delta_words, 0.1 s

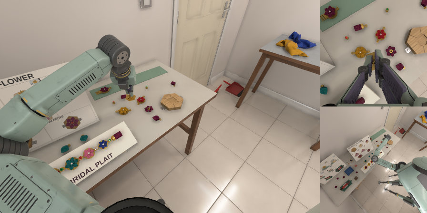R -138 405 510, -2 91 40, 100 0 5, 5. Base. Camera 569, 0 70 71, 100 0 0

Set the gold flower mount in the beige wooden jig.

R left 1 up 1 tipaway 0 close 5 B499476449
